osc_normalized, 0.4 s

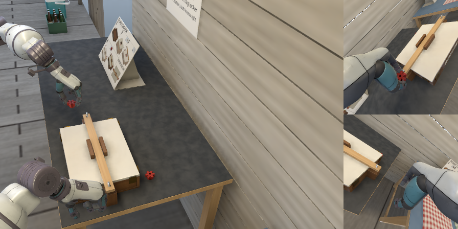R 579 -447 161, -1 0 -100, 100 -1 -1, 34, tips 21 20 153, 21 96 155, 9 54 93. L 610 146 165, 0 1 -100, -88 47 1, 17, tips 22 -32 153, 23 -82 155, 9 -56 77. Base. Camera 537 -1082 1050, 33 71 -62, 93 -37 7

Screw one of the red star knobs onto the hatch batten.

[0.000, 0.000, 0.000, 0.000, 0.000, 0.000, 0.42, 0.000, 0.000, 0.000, 0.000, 0.000, 0.000, 0.000, 0.000, 0.000, 0.000, 0.000, 0.000, 0.000, 0.000, 0.000, 0.97, 0.000, 0.000, 0.000, 0.000, 0.000, 0.000, 0.000, 0.000, 0.000, -0.085, -0.222, 0.000]
